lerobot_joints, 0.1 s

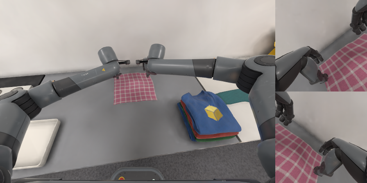R joints 80 46 -89 90 53 -53 70, 693 -59 824, 0 -1 -100, 99 14 0, 52, tips 17 13 124, 27 81 125, 6 81 125, -16 82 121. L joints 55 46 -60 96 36 -74 70, 672 132 823, 0 0 -100, -99 -13 0, 46, tips 17 -17 123, 26 -79 124, 6 -81 124, -16 -82 121. Torso joints 545. Base. Head 0 50. Camera 127 0 1296, 64 0 -77, 0 -100 0
{"right_j1.pos": 80.0, "right_j2.pos": 45.5, "right_j3.pos": -89.0, "right_j4.pos": 89.7, "right_j5.pos": 52.7, "right_j6.pos": -52.9, "right_j7.pos": 69.9, "right_grip.pos": 54, "right_thumb_x.pos": 16.6, "right_thumb_y.pos": 12.6, "right_thumb_z.pos": 123.7, "right_index_x.pos": 26.6, "right_index_y.pos": 80.8, "right_index_z.pos": 124.8, "right_middle_x.pos": 5.6, "right_middle_y.pos": 81.4, "right_middle_z.pos": 124.8, "right_ring_x.pos": -15.7, "right_ring_y.pos": 82.0, "right_ring_z.pos": 120.6, "left_j1.pos": 55.0, "left_j2.pos": 46.5, "left_j3.pos": -59.6, "left_j4.pos": 96.5, "left_j5.pos": 36.0, "left_j6.pos": -73.9, "left_j7.pos": 69.5, "left_grip.pos": 48, "left_thumb_x.pos": 17.4, "left_thumb_y.pos": -17.1, "left_thumb_z.pos": 123.1, "left_index_x.pos": 26.4, "left_index_y.pos": -78.6, "left_index_z.pos": 124.3, "left_middle_x.pos": 5.6, "left_middle_y.pos": -81.4, "left_middle_z.pos": 124.3, "left_ring_x.pos": -15.7, "left_ring_y.pos": -82.0, "left_ring_z.pos": 121.3, "t1.pos": 545.3, "forward.pos": 0.0, "left.pos": 0.0, "turn_left.pos": 0.0, "pan.pos": 0.0, "tilt.pos": 50.0}

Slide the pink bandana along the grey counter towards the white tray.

{"right_j1.pos": 79.7, "right_j2.pos": 44.8, "right_j3.pos": -89.1, "right_j4.pos": 88.4, "right_j5.pos": 52.5, "right_j6.pos": -52.4, "right_j7.pos": 69.6, "right_grip.pos": 55, "right_thumb_x.pos": 16.3, "right_thumb_y.pos": 12.2, "right_thumb_z.pos": 123.7, "right_index_x.pos": 26.6, "right_index_y.pos": 81.0, "right_index_z.pos": 124.8, "right_middle_x.pos": 5.6, "right_middle_y.pos": 81.5, "right_middle_z.pos": 124.7, "right_ring_x.pos": -16.0, "right_ring_y.pos": 81.8, "right_ring_z.pos": 120.6, "left_j1.pos": 55.0, "left_j2.pos": 46.0, "left_j3.pos": -59.8, "left_j4.pos": 95.4, "left_j5.pos": 35.6, "left_j6.pos": -73.2, "left_j7.pos": 69.3, "left_grip.pos": 54, "left_thumb_x.pos": 17.0, "left_thumb_y.pos": -12.6, "left_thumb_z.pos": 123.8, "left_index_x.pos": 26.8, "left_index_y.pos": -80.9, "left_index_z.pos": 124.7, "left_middle_x.pos": 5.6, "left_middle_y.pos": -81.5, "left_middle_z.pos": 124.8, "left_ring_x.pos": -15.9, "left_ring_y.pos": -81.6, "left_ring_z.pos": 121.3, "t1.pos": 545.4, "forward.pos": 0.0, "left.pos": 0.0, "turn_left.pos": 0.0, "pan.pos": 0.0, "tilt.pos": 49.9}
